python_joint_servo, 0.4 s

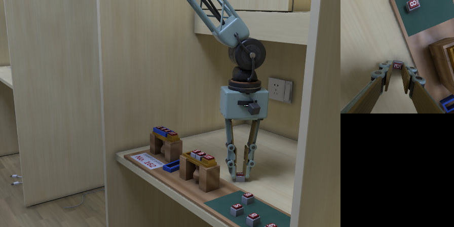R joints 27 62 78 0 40 -87, 861 -418 786, 0 0 -100, -87 50 0, 25. Torso joints 159. Camera 81 -1208 1258, 54 80 -27, 83 -56 0
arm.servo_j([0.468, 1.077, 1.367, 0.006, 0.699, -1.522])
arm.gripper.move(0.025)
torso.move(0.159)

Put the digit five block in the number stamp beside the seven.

arm.servo_j([0.461, 0.950, 1.504, -0.005, 0.692, -1.669])
arm.gripper.move(0.019)
